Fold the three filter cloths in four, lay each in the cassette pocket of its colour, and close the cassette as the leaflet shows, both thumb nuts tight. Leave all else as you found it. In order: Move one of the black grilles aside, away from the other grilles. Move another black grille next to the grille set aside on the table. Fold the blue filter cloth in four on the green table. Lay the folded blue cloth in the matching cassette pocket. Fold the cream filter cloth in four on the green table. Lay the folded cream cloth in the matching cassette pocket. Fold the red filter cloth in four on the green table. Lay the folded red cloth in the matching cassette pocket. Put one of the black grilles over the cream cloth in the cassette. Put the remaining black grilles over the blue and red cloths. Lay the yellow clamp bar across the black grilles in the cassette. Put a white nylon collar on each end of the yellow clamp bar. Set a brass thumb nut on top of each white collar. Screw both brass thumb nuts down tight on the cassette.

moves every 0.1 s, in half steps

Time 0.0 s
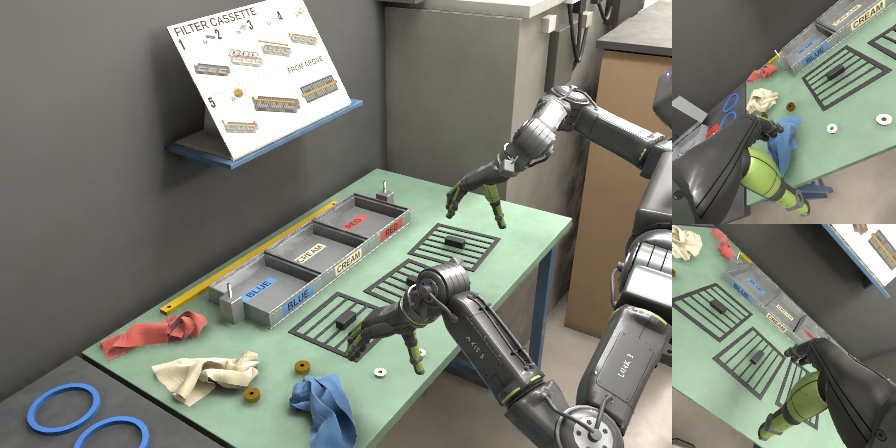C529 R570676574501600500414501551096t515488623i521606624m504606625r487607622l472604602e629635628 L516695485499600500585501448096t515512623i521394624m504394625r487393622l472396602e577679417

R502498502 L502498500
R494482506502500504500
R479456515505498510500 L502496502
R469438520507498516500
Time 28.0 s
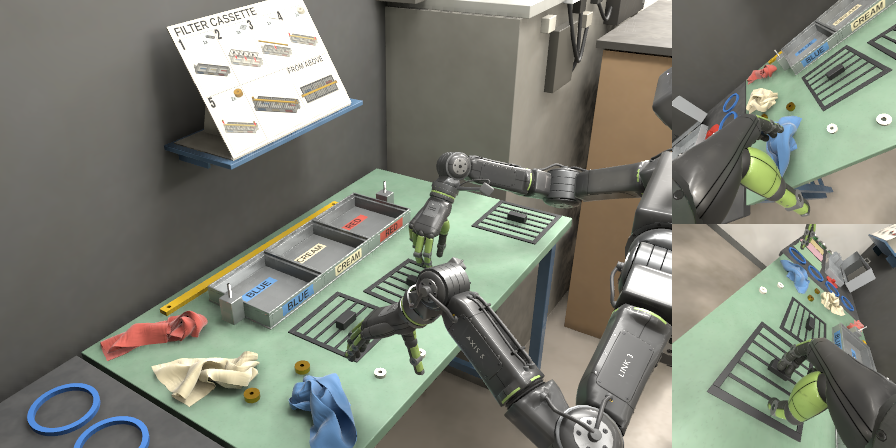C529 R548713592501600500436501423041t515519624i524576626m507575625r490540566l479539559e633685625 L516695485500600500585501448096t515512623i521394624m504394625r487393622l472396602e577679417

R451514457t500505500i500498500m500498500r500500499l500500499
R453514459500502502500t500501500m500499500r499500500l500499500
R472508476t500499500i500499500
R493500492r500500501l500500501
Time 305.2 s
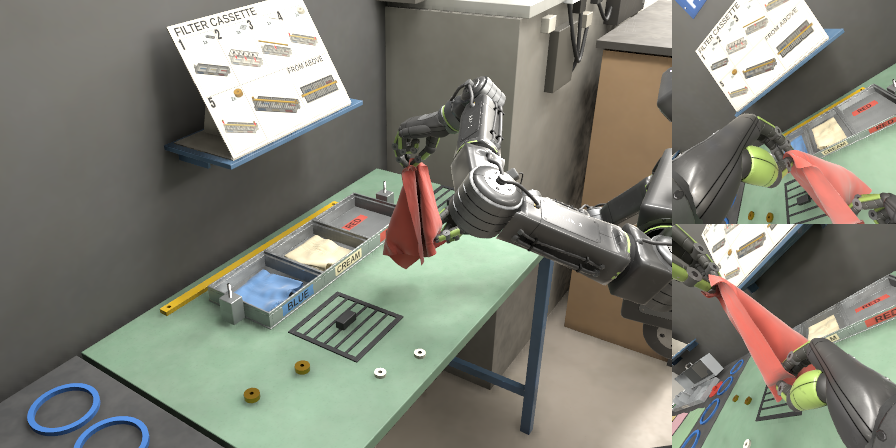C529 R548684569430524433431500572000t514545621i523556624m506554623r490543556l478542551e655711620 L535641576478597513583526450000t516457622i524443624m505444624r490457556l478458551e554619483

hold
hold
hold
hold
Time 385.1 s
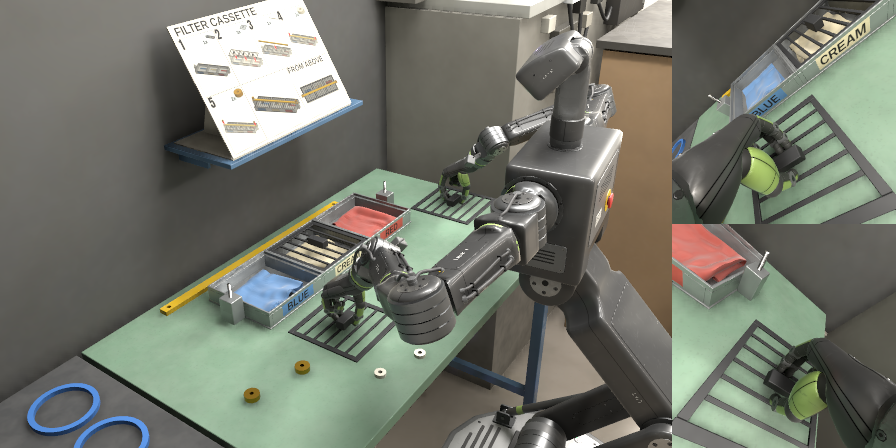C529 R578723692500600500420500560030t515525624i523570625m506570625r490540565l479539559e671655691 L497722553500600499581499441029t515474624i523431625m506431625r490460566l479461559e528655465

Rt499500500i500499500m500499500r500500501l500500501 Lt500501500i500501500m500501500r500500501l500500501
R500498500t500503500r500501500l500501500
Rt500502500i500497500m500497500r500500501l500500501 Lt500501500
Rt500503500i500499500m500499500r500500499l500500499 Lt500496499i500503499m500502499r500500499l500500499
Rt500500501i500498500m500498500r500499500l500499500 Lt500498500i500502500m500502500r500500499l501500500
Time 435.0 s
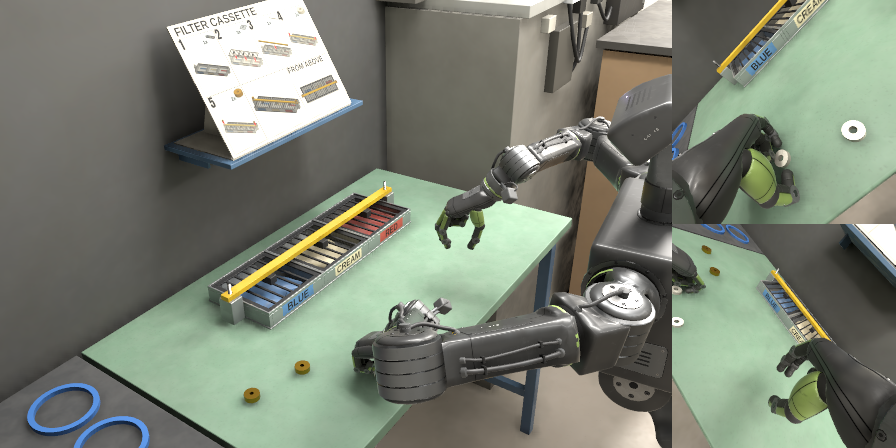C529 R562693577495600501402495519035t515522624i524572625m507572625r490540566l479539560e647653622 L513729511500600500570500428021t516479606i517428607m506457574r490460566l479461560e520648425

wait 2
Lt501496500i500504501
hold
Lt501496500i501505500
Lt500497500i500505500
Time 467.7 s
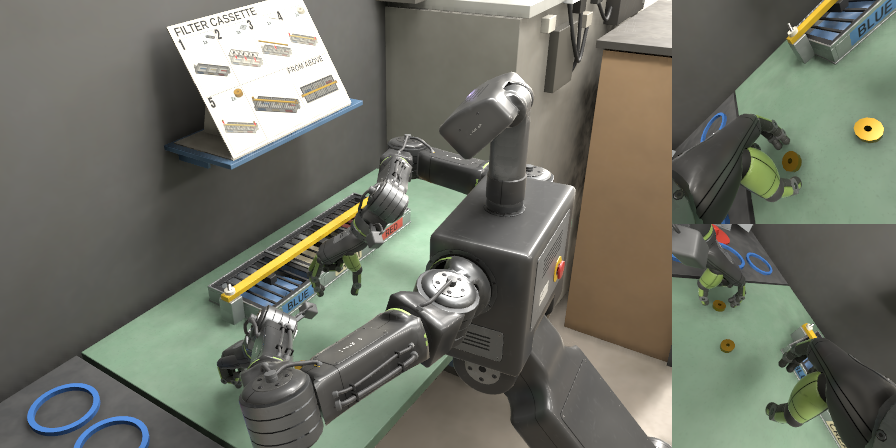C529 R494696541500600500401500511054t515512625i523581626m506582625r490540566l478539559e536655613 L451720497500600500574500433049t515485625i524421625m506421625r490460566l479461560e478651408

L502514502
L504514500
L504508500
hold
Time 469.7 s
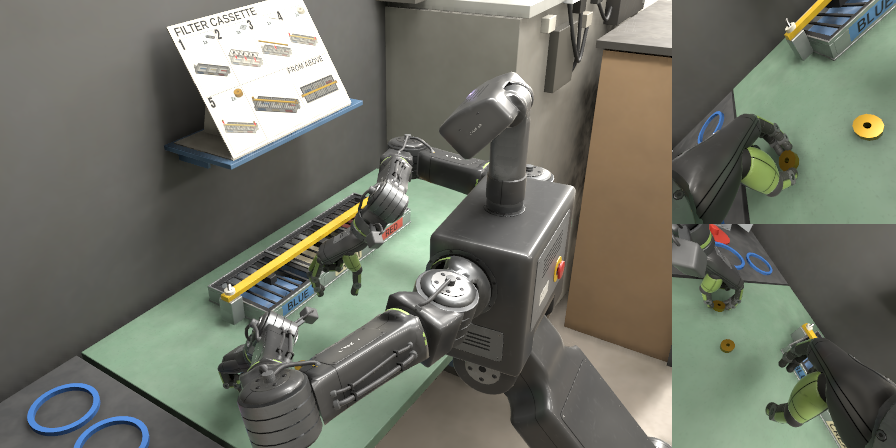C529 R494696541500600500401500511054t515512625i523581626m506582625r490540566l478539559e536655613 L451722497500600500574500433025t515473624i524433625m506432625r490460561l479460555e478651408

Lt501491498r500500497l500500498
Lr500499497l500500498
hold
hold
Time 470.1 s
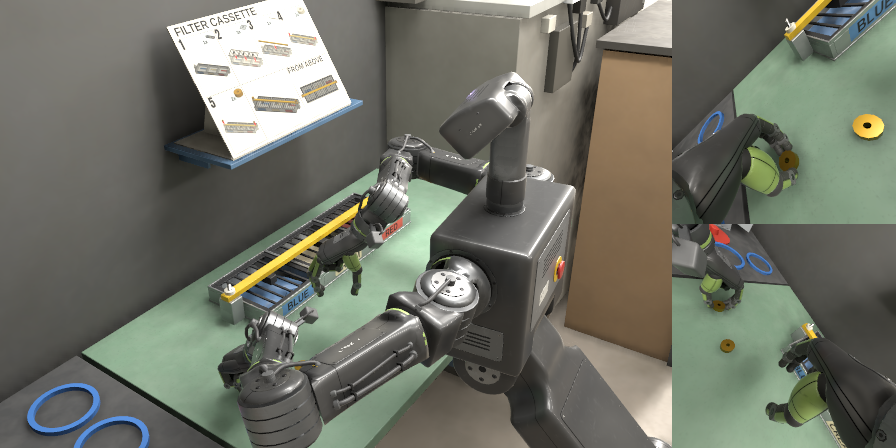C529 R494696541500600500401500511054t515512625i523581626m506582625r490540566l478539559e536655613 L451722498500600500574500433025t515473624i524433625m507432626r490459558l479460553e478651408

Rm500499500 L502490502r500499498l500499498
Rt500501500 L502482502
Ri500499500 L502478500
L502478500r499499499l500499499
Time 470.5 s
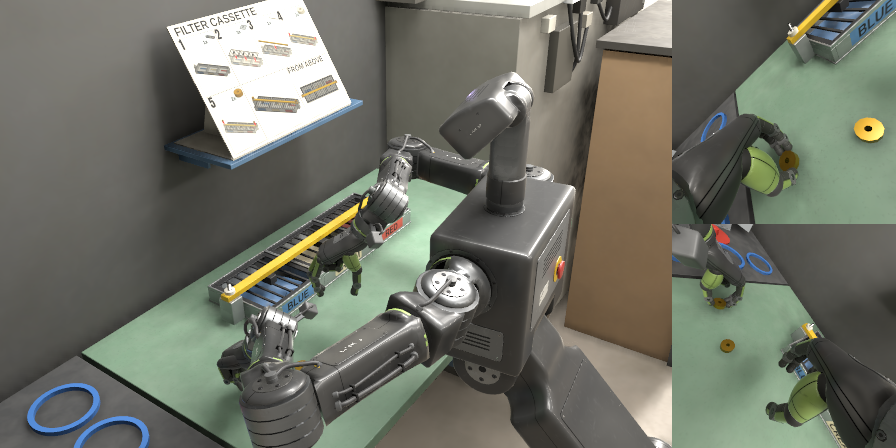C529 R494696541500600500401500511053t515513625i523581626m506581625r490540566l478539559e536655613 L451719497500600500574500433025t516473624i524433625m507432626r490459557l479459551e478651408

L504478502t500490498m500505498
R500498498t500501500m500499500 L502476502t501488497i499505498m500506497r499498499
R491504485500498500500 L492472505t501487497i499506498m499507497
R482508471 L482466505500498500500t501486496
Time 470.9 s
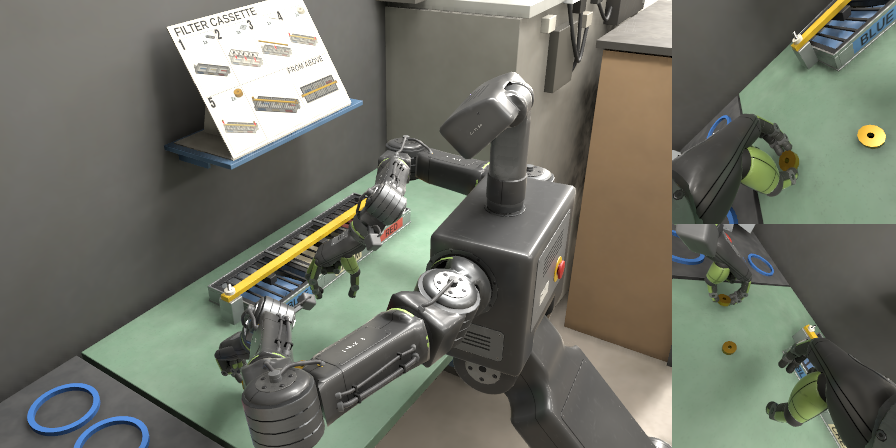C529 R492697538500600500400500510052t515513625i523581626m506580625r490540566l478539559e535655612 L450714498500600500574500433025t516473624i523434625m506433625r490457556l478458551e479650407

R478510465500498500500i500499500 L478462505
R478510465500496502500 L478462507500496500500
R480510467 L479462509
R480510467500496500500t500501500m500499500 L481462509
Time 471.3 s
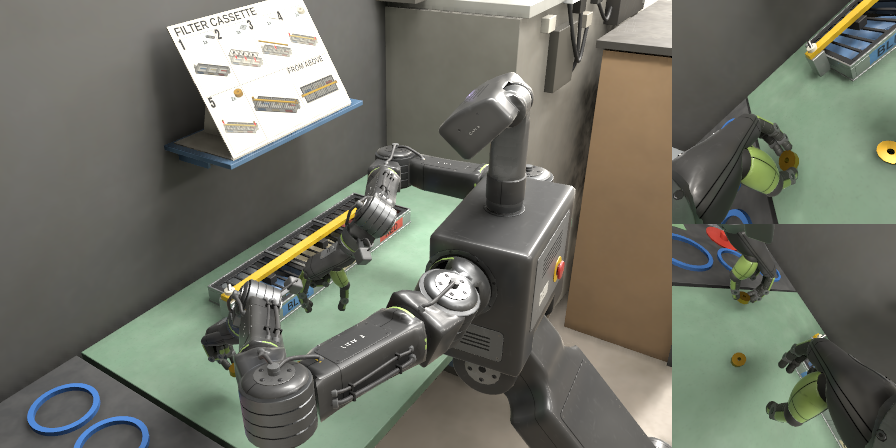C529 R487700531500600500400500508051t515514625i523580626m506580625r490540566l478539559e529657605 L445707499500600500576500435024t516472624i523433625m506433625r490457556l478458551e478648409

R478510465498496500500 L480462507500498502500
R478510465 L478464507500496502500
R484512473 L471470512498496500500
R489516481 L461474517t500487497i499507499
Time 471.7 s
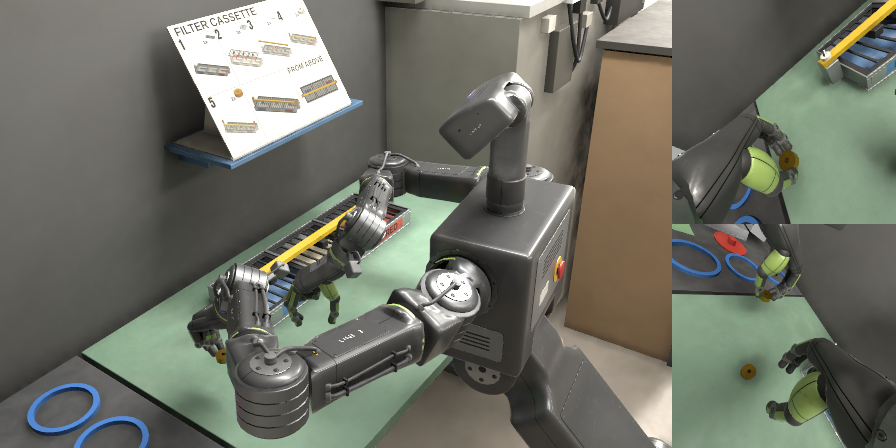C529 R482703524500600500400500506050t515514625i523580626m506579625r490540566l478539559e525659599 L438700501500600499577499437024t516472624i523433625m506433625r490457556l478458551e476645411

R489520485 L457476519500498500500
R489520485500498500500e491502485 L457478519500496502500
R491518483e491502485 L457480517500496502500
R491518485 L457478517
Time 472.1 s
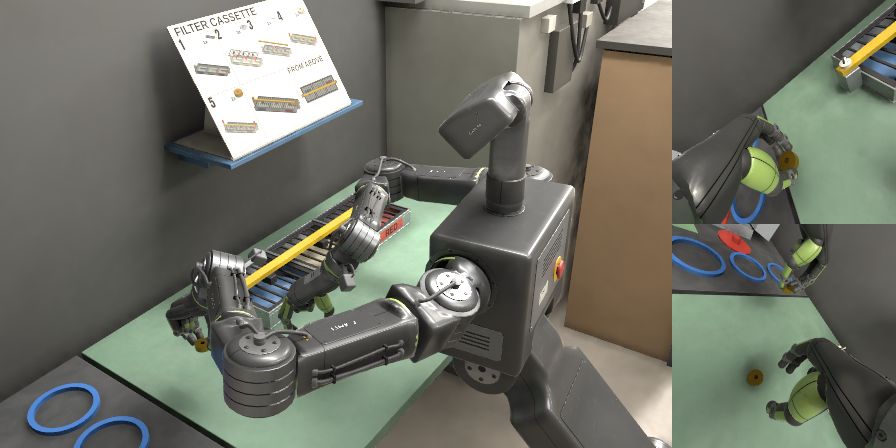C529 R479708521500600500400500505050t515514625i523580626m506579625r490540566l478539559e523660595 L428696505500600500579500438024t515473624i523434625m506433625r490457556l478458551e471642417

R491518483 L457476519500498500500
R491518485 L457476519500496500500e484482529
R491518485 L457478519e486484527
R491518485 L459478517500498502500e486486529
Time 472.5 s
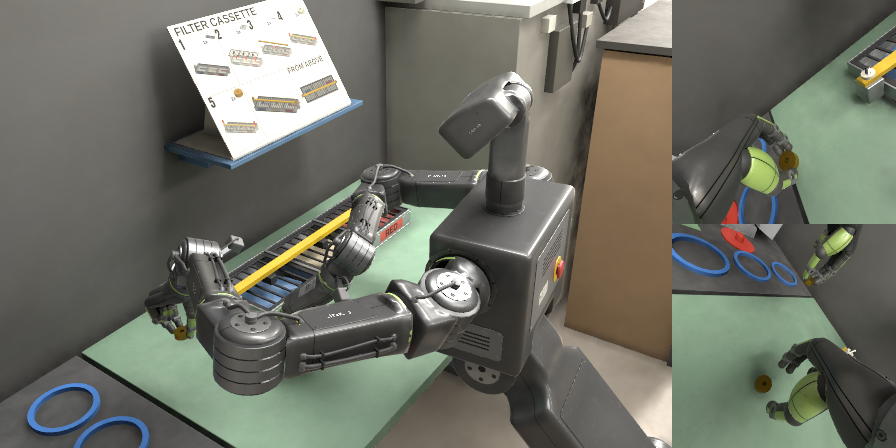C529 R476712517500600500400500505050t515514625i523580626m506579625r490540566l478539559e521663592 L418691509501600500580499440024t515473624i523434625m506433625r490457556l478458551e468639424

R495518490 L477486510500498502500
R500518496
R502518498
R502518498e501526492
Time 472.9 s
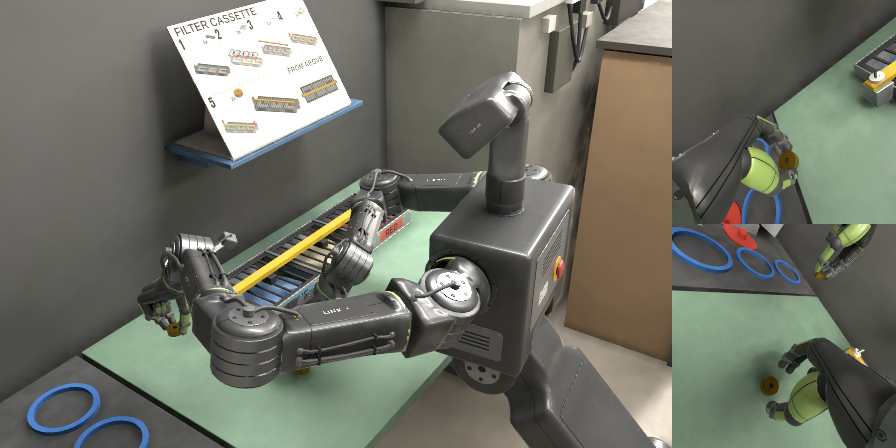C529 R476716516500600500400500505050t515514625i523580626m506579625r490540566l478539559e520666590 L416690510500600500580500440024t515473624i523434625m506433625r490457556l478458551e467638426

R502520500e503532492
R502518500e506532496 L502498502
R502516502
R502514502
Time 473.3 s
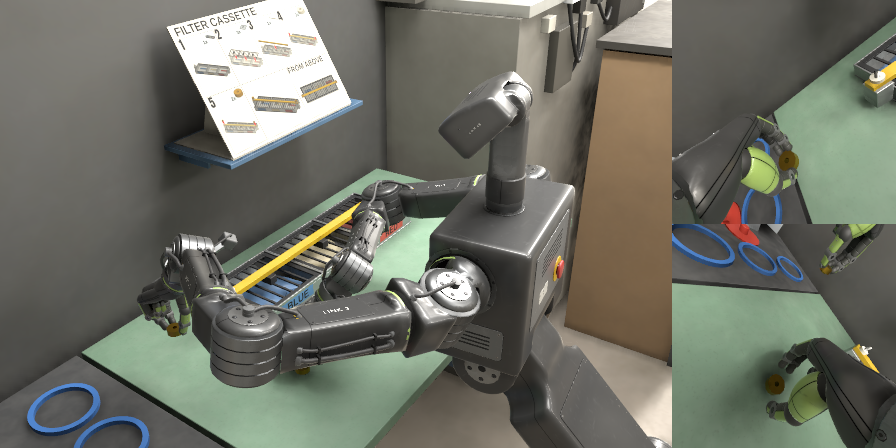C529 R475721515500600500400500505050t515514625i523580626m506579625r490540566l478539559e522672589 L416691510500600500580500440024t515473624i523434625m506433625r490457556l478458551e467638426

R502512500e502516496 Lt500488497i499506498m501506498
R502510500e504522494
R502510500e506526496
R502510502e506522496
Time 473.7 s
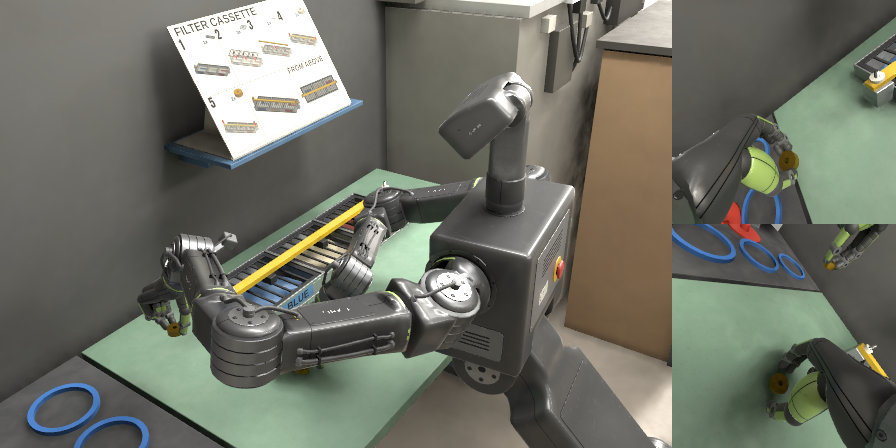C529 R475724515500600500400500505050t515514625i523580626m506579625r490540566l478539559e523676589 L416691510500600500580500440025t515473624i523434625m507433625r490457556l478458551e467638426

R504508502e504516496
hold
hold
Lt501487497
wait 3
R504498502
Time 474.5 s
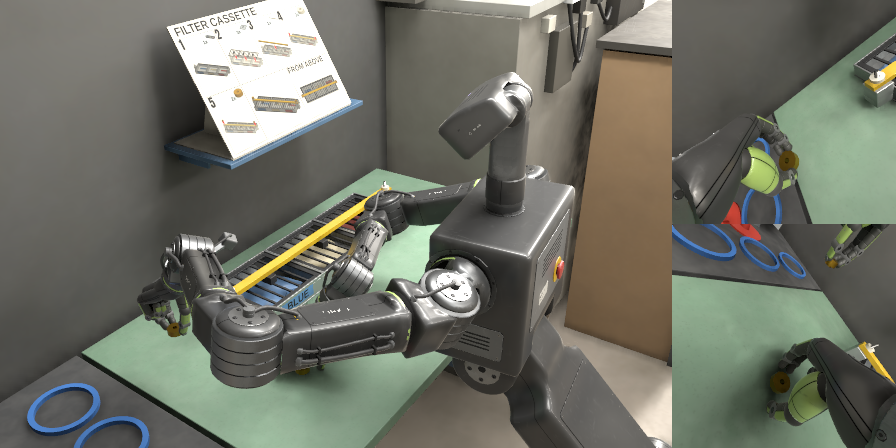C529 R475724515500600500400500505050t515514625i523580626m506579625r490540566l478539559e523678589 L416691510500600500580500440025t515473624i523434625m507433625r490457556l478458551e467638426

hold
R502498502
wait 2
R500496500t500505500i500495500m500495500
R498496498t500511500i500489500m500489500
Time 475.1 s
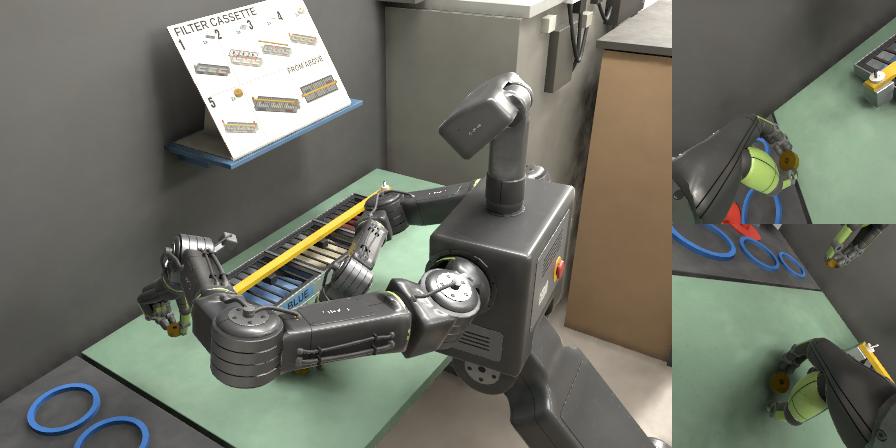C529 R475724516500600500400500505045t515517625i523577626m506576625r490540566l478539559e523678589 L416691510500600500580500440025t515473624i523434625m507433625r490457556l478458551e467638426

Rt500512500i500488500m500488500
Rt500501500i500498500m500499500
Rt500506499i500496499m500497499r500500499l500500499 Lt502487497m499507498
Rt500501499r501500500l501500500
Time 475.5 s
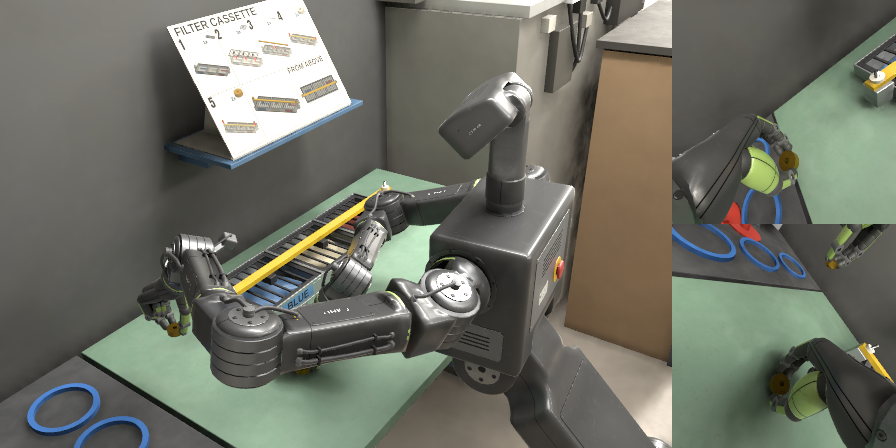C529 R475724515500600500400500505029t515525624i523569625m506569625r490540566l478539559e523678588 L416691510500600500580500440025t515473624i523434625m506433625r490457556l478458551e467638426

Rt500508498i500494499m500494499r500500499l501500499
Rt501511498i500494499m500494499r500500497l500500497
Rt501514497i499493499m500494498l500500497
Rt501513497i499494499m500494498r500500497
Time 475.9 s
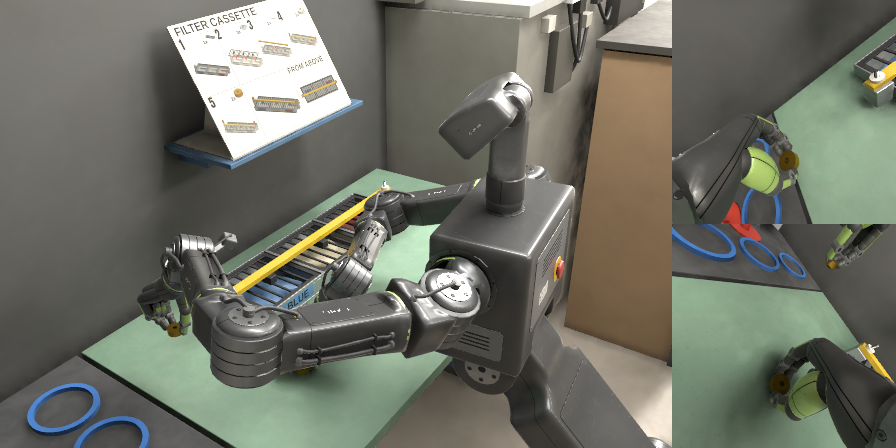C529 R475724515500600500400500505024t515527624i524566625m506567625r490540563l479540556e523678589 L416691510500600500580500440024t516473624i523434625m506433625r490457556l478458551e467638426

Rt501511497r500500497l501501498
Rt500508498i499496499m500495499l501501498
Rr500500497l501501498
Rr500501497l500500498
Rt501509498l500500498
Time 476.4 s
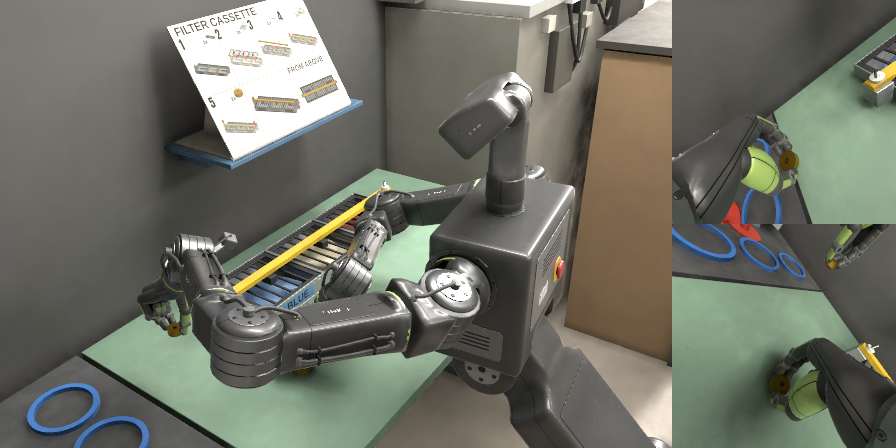C529 R475724515500600500400500505024t515527624i523566625m506567625r490540559l479541554e523678589 L416691510500600500580500440024t516473624i523434625m506433625r490457556l478458551e467638426

hold
Rr499501498l500501498
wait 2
R502490502r500501499
R502484502
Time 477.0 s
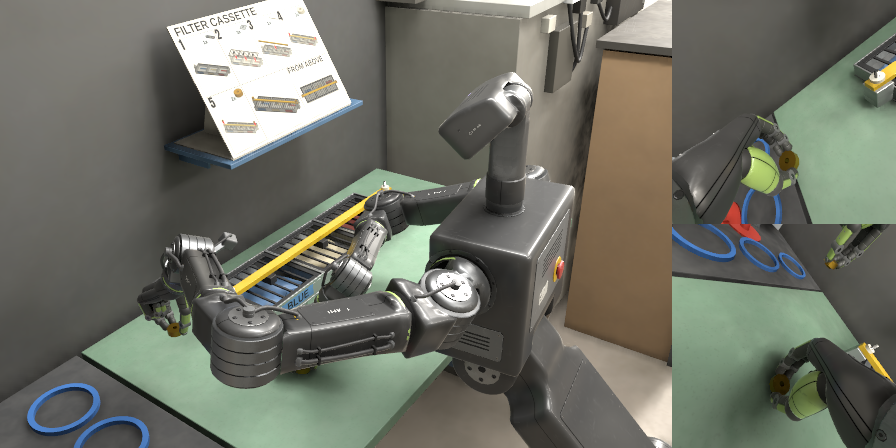C529 R475724515500600500400500505024t515527624i523566625m506567625r490542556l478542551e523678589 L416691510500600500580500440024t516473624i523434625m506433625r490457556l478458551e467638426

R502478500
R502478500 Lt500487496
R502478500
R504480500t501511498i500495499m500494498r500501500
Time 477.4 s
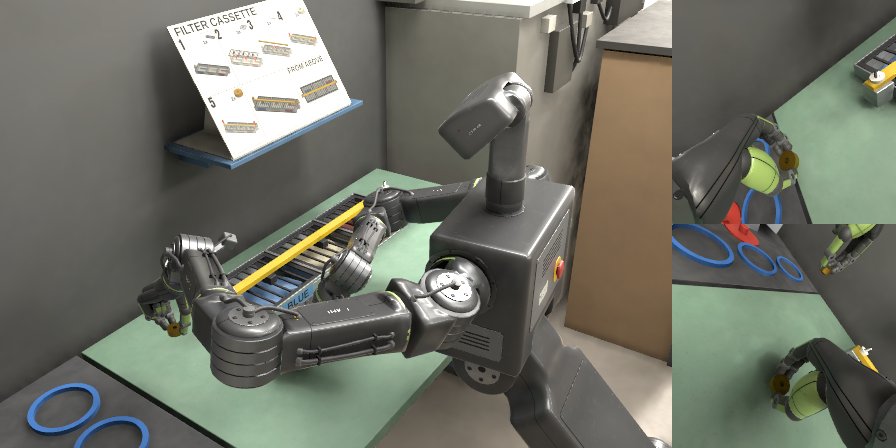C529 R475720515500600500400500505024t515527624i523566625m506567625r490542556l478542551e522676589 L416691510500600500580500440024t515473624i523434625m506433625r490457556l478458551e467638426

R504486500t501512497i500494498m500493497
Rt501513497
hold
hold
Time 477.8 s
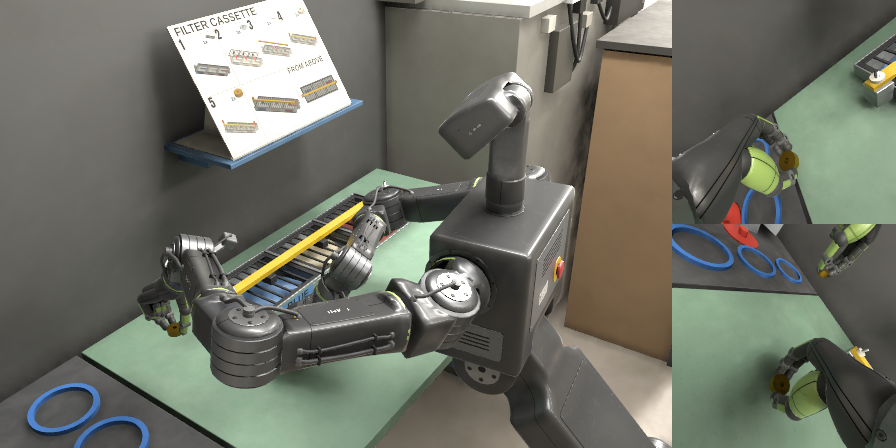C529 R475718515500600500400500505024t515527624i524565625m507566625r490543556l478542551e522675589 L416691510500600500580500440024t515473624i523434625m506433625r490457556l478458551e467638426

R507476514
R512454527500498500500
R514446533500496500500
R514446531500496500500
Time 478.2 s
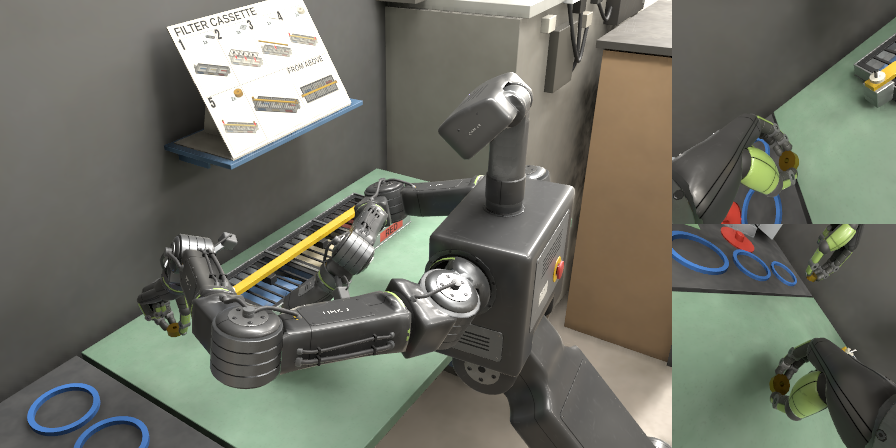C529 R477711520500600500400500504024t515527624i524565625m507566625r490543556l478542551e523672593 L416691510500600500580500440024t515473624i523434625m506433625r490457556l478458551e467638426

R514446531500496500500e508468528
R514450531500496500500e510468529
R512466535500496500500 L502496500500494500500
R515482539500496500500 L502496500500488500500
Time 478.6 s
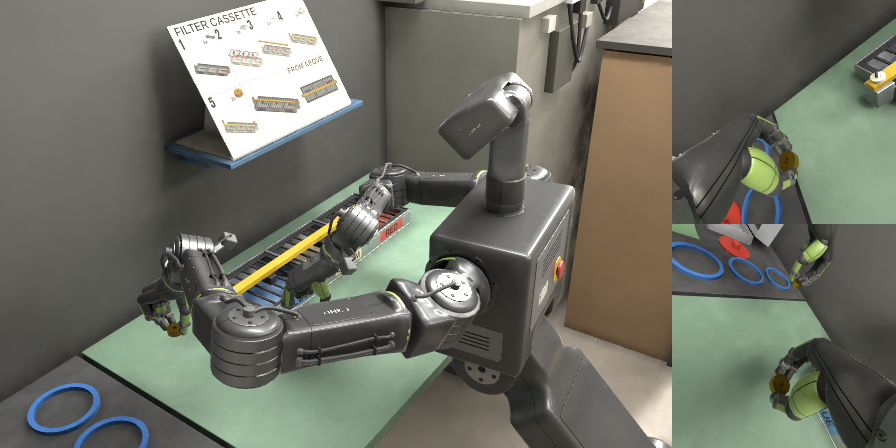C529 R479701527500600500400500501024t515527624i524565625m507566625r490543556l478542551e526666600 L416691510500600500581500442024t515473624i523434625m506433625r490457556l478458551e467638426

R515490541500496500500 L504498502500486500500
R515492541500496500500 L504498502500486500500
R515492541500494500500 L504498500500486500500
R515492541500494500500t502513497 L502496500500486502500
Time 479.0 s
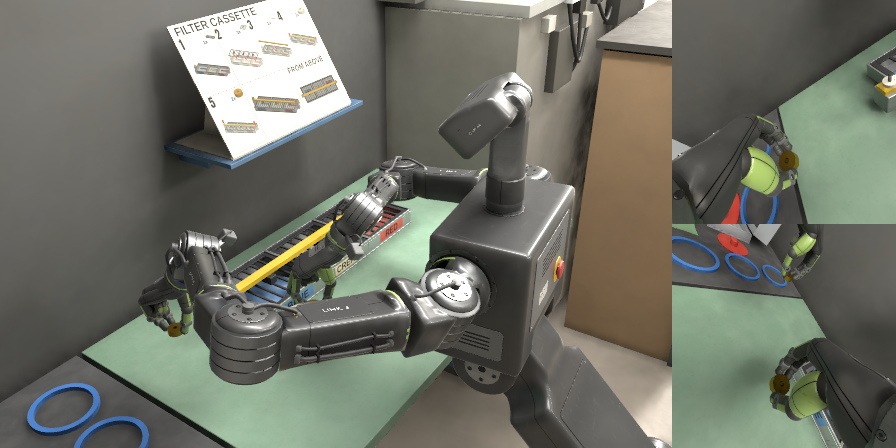C529 R482700536500600500400500497024t515527624i524565625m507566625r490543556l478542551e533666608 L416691510500600500587500451024t515473624i523434625m506433625r490457556l478458551e466638427

R513492541500496500500 L502496500500486502500
R513490541500496500500 L502498502498486500500
R515490541500496500500 L504498502498486500500
R515492541500496500500 L504498500500486500500
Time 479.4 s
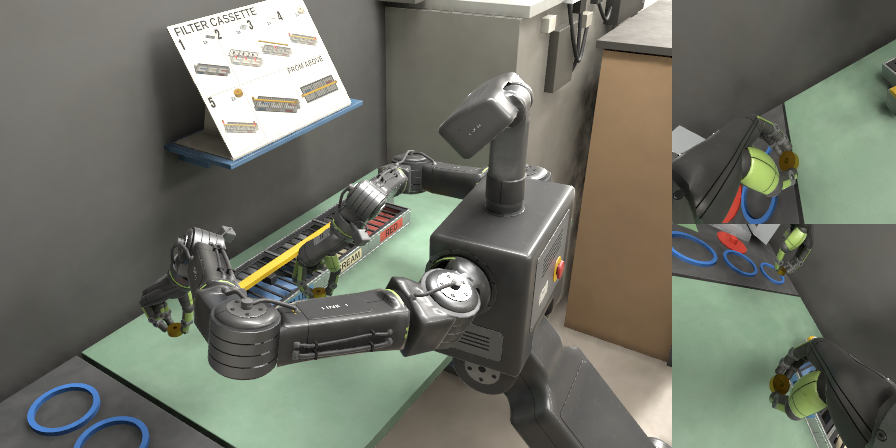C529 R484698544500600500400500494024t516527624i524565625m507566625r490543556l478542551e540666616 L416691510500600500592500460024t515473624i523434625m506433625r490457556l478458551e466637429

R515492541500496500500e536490532 L504496500500488500500
R515492541500494500500 L502496500500488500500
R515490541 L502496502500486500500
R515490541500496500500 L502498502500486500500
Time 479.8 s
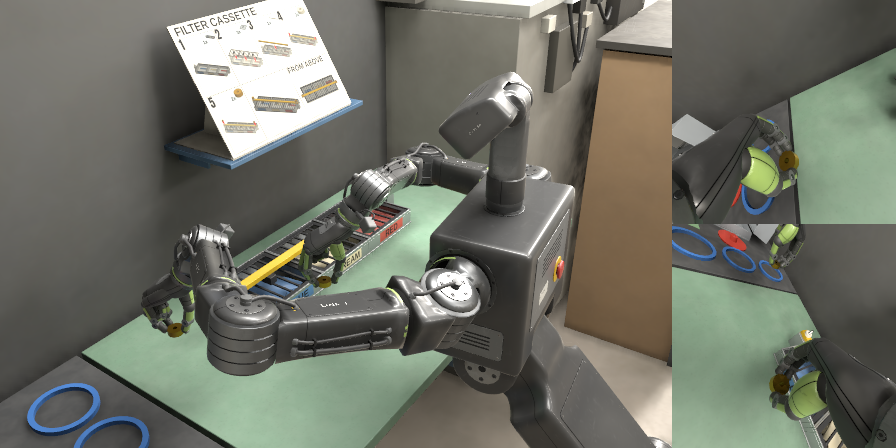C529 R487697553500600500400500490024t516527624i524565625m507566625r490543556l478542551e548664622 L416691510500600500595500469024t515473624i523434625m506433625r490457556l478458551e465636430

R513490541500496500500 L502498500500486500500
R515492541500494500500 L502498500500486502500
R515492541 L504498500498486502500
R515490541500496500500 L504498502498486500500e497486514
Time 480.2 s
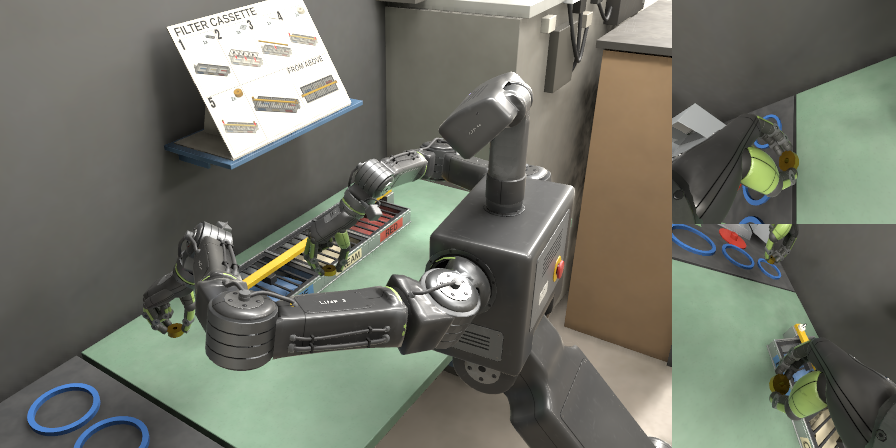C529 R490696562500600500401500487024t516527624i524565625m507566625r490543556l478542551e557664628 L416691510500600500598500480024t515473624i523434625m506433625r490457556l478458551e464636432

R515490541500496500500 L502496502500486500500
R515492541500496500500 L502496500500486500500
R515492541500494500500 L502498500500486500500
R515490541 L502496500500486500500
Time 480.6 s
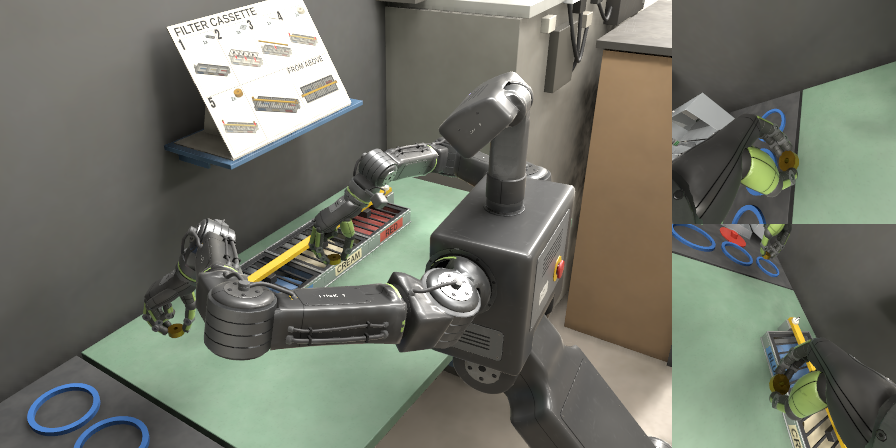C529 R492694571500600500401500483024t516527624i524565625m507566625r490543556l478542551e567663632 L416691510500600500600500490024t515473624i523434625m506433625r490457556l478458551e464634435

R513490541500496500500 L502496500500486500500
R515492543500494500500 L504498500500488500500
R520494559500492500500
R523496577500488500500 L502496500500498502500t500488497m501507497
